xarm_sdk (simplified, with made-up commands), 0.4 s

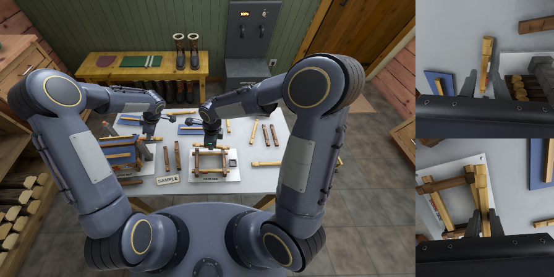R 413 -25 79, 0 0 -100, 99 -14 0, 16. L 501 268 50, 2 34 -94, -100 5 0, 29. Base. Camera 44 -1 692, 55 -1 -83, -2 -100 0
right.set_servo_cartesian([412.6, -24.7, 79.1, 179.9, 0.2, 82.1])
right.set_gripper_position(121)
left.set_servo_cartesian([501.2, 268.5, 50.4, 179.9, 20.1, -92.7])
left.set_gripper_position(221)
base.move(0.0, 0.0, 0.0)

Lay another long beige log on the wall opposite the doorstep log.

right.set_servo_cartesian([400.0, -20.0, 69.6, 180.0, -0.2, 89.5])
right.set_gripper_position(0)
left.set_servo_cartesian([501.3, 268.4, 50.4, 180.0, 20.1, -92.5])
base.move(-0.1, -0.3, 0.0)
